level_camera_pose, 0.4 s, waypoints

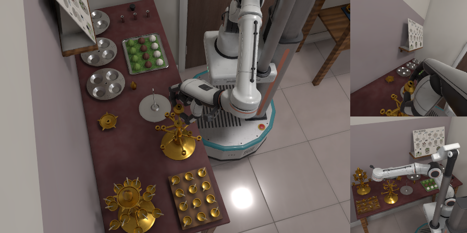R 6 1055 589, -44 89 -8, -54 -19 82, 17, tips 24 39 154, 24 91 156, 9 64 89, -15 61 79, -31 59 72. Base. Camera 1358, 0 88 47, 100 0 0
R502764397456589492446481582017t500500500i500500500m500500500r500500500l500500500 B500500500

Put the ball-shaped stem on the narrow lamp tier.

R502766397456589492446481582002t501508497i501492497r500501500l501500500
